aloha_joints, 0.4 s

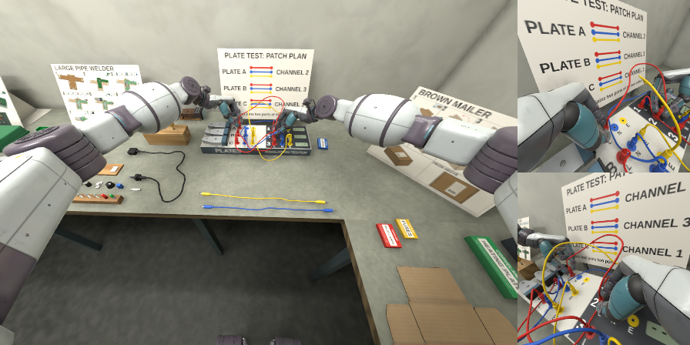R joints 106 39 -92 78 108 -30 23, 880 -52 854, -19 63 -75, 97 25 -3, 0, tips 21 44 153, 24 70 154, 9 55 79. L joints 100 34 -75 58 114 -50 -5, 936 132 858, -25 -54 -81, -92 40 1, 0, tips 21 -44 152, 24 -70 155, 9 -56 78. Torso joints 407. Base. Camera 221 3 1353, 63 3 -78, 4 -100 0
[1.748, 0.592, -1.314, 1.008, 1.986, -0.873, -0.084, 0.00, 0.021, -0.044, 0.152, 0.024, -0.070, 0.155, 0.009, -0.056, 0.078, 1.842, 0.680, -1.599, 1.356, 1.892, -0.522, 0.394, 0.00, 0.021, 0.044, 0.153, 0.024, 0.070, 0.154, 0.009, 0.055, 0.079, 0.407, 0.000, 0.000, 0.000]

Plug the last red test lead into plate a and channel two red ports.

[1.749, 0.591, -1.314, 1.006, 1.987, -0.874, -0.085, 0.00, 0.021, -0.050, 0.151, 0.025, -0.063, 0.153, 0.009, -0.056, 0.078, 1.840, 0.677, -1.599, 1.352, 1.894, -0.524, 0.391, 0.00, 0.024, 0.060, 0.148, 0.027, 0.056, 0.149, 0.009, 0.055, 0.079, 0.407, 0.000, 0.000, 0.000]
